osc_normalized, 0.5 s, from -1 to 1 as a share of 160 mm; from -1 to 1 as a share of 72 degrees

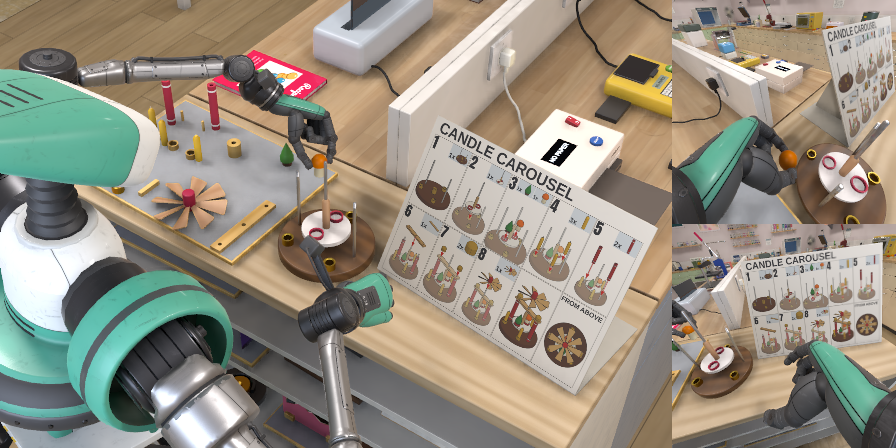R 423 -106 124, 18 65 -74, 97 -26 1, 51, tips 15 1 124, 15 92 126, 6 44 74, -10 40 66, -21 39 60. L 596 192 125, -15 -53 -83, -96 27 0, 14, tips 15 -26 124, 15 -66 125, 7 -45 62, -10 -42 56, -22 -42 51. Base. Camera -289 -935 1277, 47 57 -68, 77 -64 -1

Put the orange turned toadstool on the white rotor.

[0.000, 0.000, 0.000, 0.000, 0.000, 0.000, -0.06, 0.000, 0.000, 0.000, 0.000, 0.000, 0.000, 0.000, 0.000, 0.000, 0.000, 0.000, 0.000, 0.000, 0.000, 0.000, -0.141, -0.401, -0.020, -0.001, 0.003, -0.256, 1.00, 0.000, 0.000, 0.000, 0.000, 0.000, 0.000, 0.000, 0.000, 0.000, 0.000, 0.000, 0.000, 0.000, 0.000, 0.000, 0.000, 0.000, 0.000]
